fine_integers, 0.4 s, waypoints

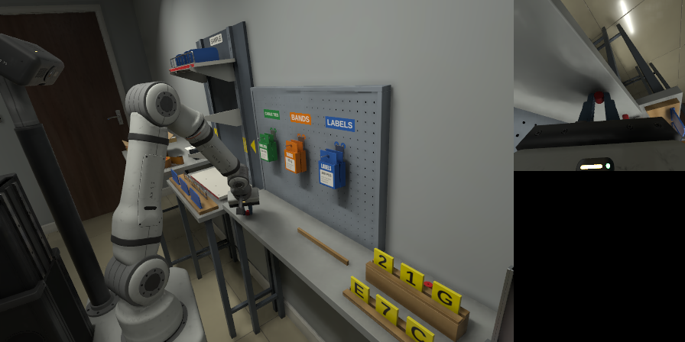R 443 316 15, 19 46 -87, -92 38 0, 17. Base. Camera 170 -624 543, 32 88 -35, 92 -38 -13
44285,31566,1540,-14901,22364,3956,1659,0,0,0

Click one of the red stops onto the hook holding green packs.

44316,31620,3747,-14964,22382,3909,0,46,0,0
